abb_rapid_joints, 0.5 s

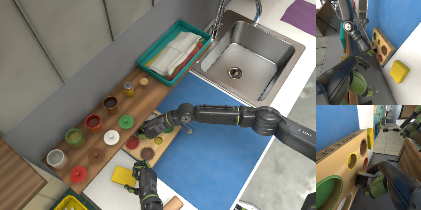R joints 71 11 -72 46 91 -29 -93, 737 -7 64, 79 3 -62, -4 100 0, 28, tips 15 25 124, 24 69 125, 6 67 125, -10 43 56, -22 42 51. L joints 104 53 -113 105 51 -24 -14, 610 188 166, 77 18 -61, -22 97 0, 65, tips 15 -7 125, 24 -86 126, 7 -86 125, -10 -40 66, -21 -39 59. Torso joints 476. Base. Camera 427 283 1038, 29 -38 -88, -79 -61 0
T_ROB_R: MoveAbsJ [70.8,11.2,-72.4,46.5,91.0,-29.0,-92.6], vmax, fine, tool0;
T_ROB_R: g_MoveTo 27.8;
T_ROB_R: Set_thumb [14.5,25.3,124.3];
T_ROB_R: Set_index [23.9,69.0,125.1];
T_ROB_R: Set_middle [6.4,67.4,124.9];
T_ROB_R: Set_ring [-10.0,43.1,55.8];
T_ROB_R: Set_little [-21.9,41.9,50.5];
T_ROB_L: MoveAbsJ [104.1,52.8,-112.6,105.0,50.7,-24.1,-13.5], vmax, fine, tool0;
T_ROB_L: g_MoveTo 64.5;
T_ROB_L: Set_thumb [15.0,-6.9,124.8];
T_ROB_L: Set_index [23.6,-86.5,125.9];
T_ROB_L: Set_middle [6.6,-86.4,125.5];
T_ROB_L: Set_ring [-9.8,-40.2,65.9];
T_ROB_L: Set_little [-21.4,-39.1,59.5];
Set_torso [476.3];
Set_base [0.0,0.0,0.0];

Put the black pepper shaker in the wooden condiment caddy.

T_ROB_R: MoveAbsJ [70.9,11.0,-72.2,46.1,91.2,-29.2,-93.0], vmax, fine, tool0;
T_ROB_R: g_MoveTo 33.0;
T_ROB_R: Set_thumb [14.5,21.7,124.5];
T_ROB_R: Set_index [23.8,72.3,125.3];
T_ROB_R: Set_middle [6.4,70.7,125.2];
T_ROB_R: Set_ring [-10.1,43.3,55.7];
T_ROB_R: Set_little [-21.5,42.0,50.4];
T_ROB_L: g_MoveTo 64.6;
T_ROB_L: Set_thumb [15.2,-6.9,124.9];
T_ROB_L: Set_index [23.7,-86.4,125.9];
T_ROB_L: Set_middle [6.6,-86.9,125.5];
T_ROB_L: Set_ring [-9.8,-40.0,65.8];
T_ROB_L: Set_little [-21.2,-39.1,59.5];
Set_base [0.1,-0.2,0.0];
